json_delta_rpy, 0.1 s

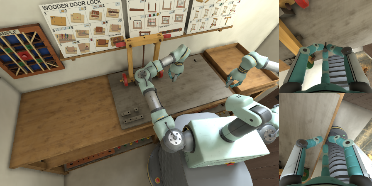R 422 -323 989, 0 0 -100, -100 0 0, 20, tips 0 -18 147, 15 9 147, -16 9 147. L 515 66 995, 0 0 -100, 32 -95 0, 9, tips 0 12 146, 11 -7 146, -10 -6 146. Base. Camera -121 396 1780, 56 -7 -83, -11 -99 2

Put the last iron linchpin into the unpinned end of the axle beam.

{"left": {"grip": 0.00}, "base": {"forward": 0.1, "left": 2.7, "turn_left": -2.5}}
